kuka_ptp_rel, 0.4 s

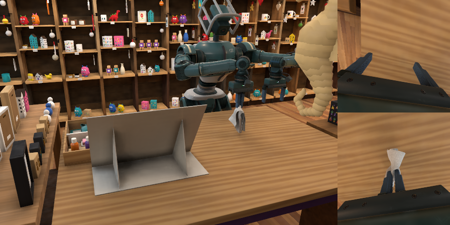R joints 86 25 -76 79 -96 102 54, 531 -121 151, -1 0 -100, -2 -100 0, 8. L joints 87 46 -85 112 -90 94 65, 420 170 121, 0 0 -100, -2 -100 0, 110. Torso joints 303. Base. Camera 1626 -850 560, -90 30 -33, 32 95 -1

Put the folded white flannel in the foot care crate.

R: PTP_REL {A1 3.15, A2 4.27, A3 -2.51, A4 2.67, A5 3.63, A6 -0.43, A7 -0.86}
R: GRIP(4.1)
L: PTP_REL {A1 -0.22, A2 0.01, A3 -0.14, A4 -0.03, A5 -0.23, A6 -0.22, A7 -0.06}
SET_torso({t1 2.0})
